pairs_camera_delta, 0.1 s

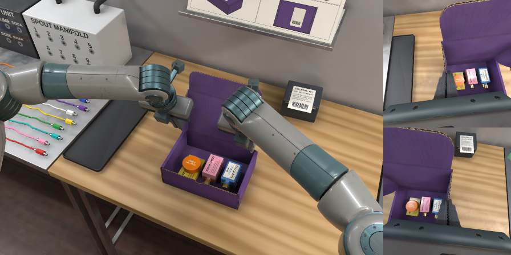R 156 48 975, 20 34 92, 90 31 -31, 2. L -37 -11 1034, 18 33 93, 93 26 -27, 2. Base. Camera 1785, -2 -67 -74

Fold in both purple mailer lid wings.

R: position x=+0 y=+2 z=+0 rotation rx=+0.6 ry=+0.1 rz=-0.3 grip=-1 | L: position x=+0 y=+1 z=+1 rotation rx=+0.6 ry=+0.1 rz=-0.2 grip=-2 | base forward=+0 left=+0 turn_left=+0.0
